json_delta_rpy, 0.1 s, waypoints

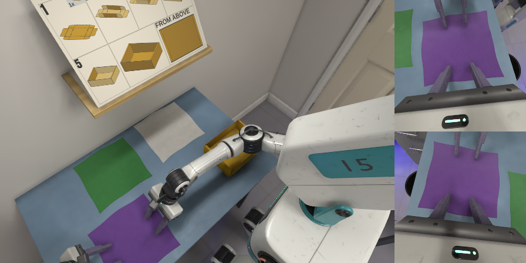R 425 290 17, 6 51 -86, 99 -11 0, 60. L 447 460 17, -6 -51 -86, -99 12 0, 59. Base. Camera 183 332 969, 36 -41 -84, -73 -69 2

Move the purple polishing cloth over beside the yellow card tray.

{"right": {"position": {"x": 0.0, "y": 0.1, "z": -4.0}, "rotation": {"roll": -0.2, "pitch": -0.3, "yaw": 0.0}, "grip": 0.42}, "left": {"position": {"x": 0.4, "y": 0.4, "z": -2.2}, "rotation": {"roll": 0.3, "pitch": 0.0, "yaw": -0.1}, "grip": 0.42}, "base": {"forward": -0.6, "left": 0.0, "turn_left": 0.0}}
